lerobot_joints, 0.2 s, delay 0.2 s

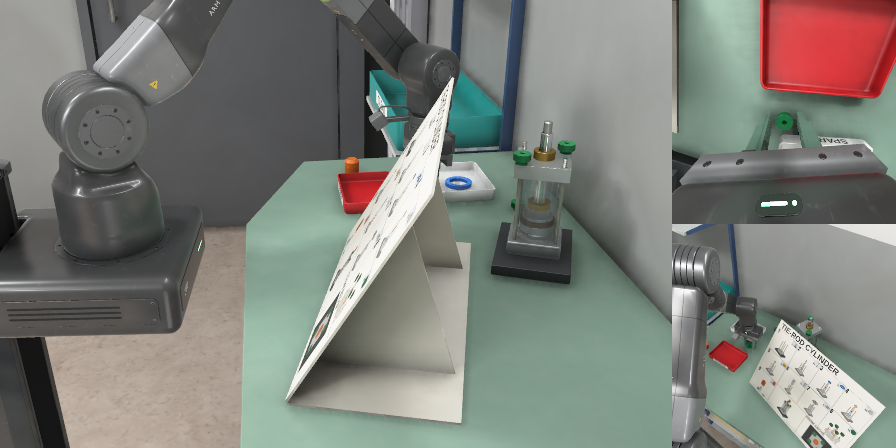R joints -31 53 83 0 44 16, 547 213 16, 0 0 -100, -24 97 0, 36. Torso joints 502. Base. Camera 373 -956 531, 1 90 -44, 100 -2 -2
{"j1.pos": -30.5, "j2.pos": 52.5, "j3.pos": 83.3, "j4.pos": 0.2, "j5.pos": 44.0, "j6.pos": 16.2, "grip.pos": 33, "t1.pos": 502.1, "forward.pos": 0.0, "left.pos": 0.0, "turn_left.pos": 0.0}

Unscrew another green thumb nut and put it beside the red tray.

{"j1.pos": -29.6, "j2.pos": 45.2, "j3.pos": 82.1, "j4.pos": 0.1, "j5.pos": 52.6, "j6.pos": 32.7, "grip.pos": 26, "t1.pos": 502.1, "forward.pos": 0.1, "left.pos": 0.1, "turn_left.pos": 0.0}
